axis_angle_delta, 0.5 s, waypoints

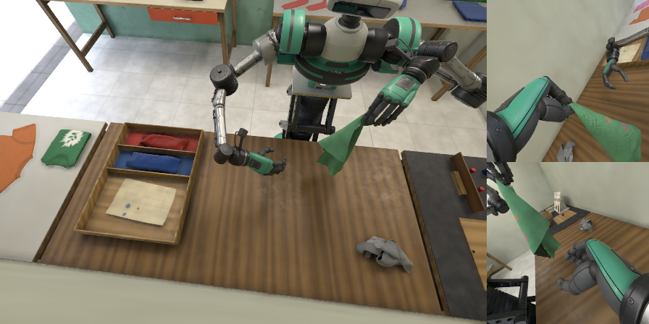R 454 -203 240, -66 56 -50, 65 76 0, 44, tips 15 18 124, 21 76 125, 4 77 125, -12 77 121, -28 79 109. L 420 38 456, 27 -22 -94, -72 60 -35, 0, tips 15 -40 125, 21 -49 125, 5 -47 125, -12 -47 122, -27 -48 110. Base. Camera 889 -288 962, -47 -5 -88, -12 99 1

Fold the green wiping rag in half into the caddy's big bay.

right gripper: 4.4; thumb: 0.0 0.0 0.0; index: 0.0 0.1 0.0; middle: 0.0 -0.1 0.0; ring: 0.0 0.0 0.0; little: 0.0 0.0 0.0
left position: 0.0 0.0 0.0; thumb: 0.4 -3.3 -1.7; index: -0.2 1.8 -0.9; middle: -0.1 0.9 -0.5; ring: 0.0 0.0 0.0
base: 0.0 0.0 0.0
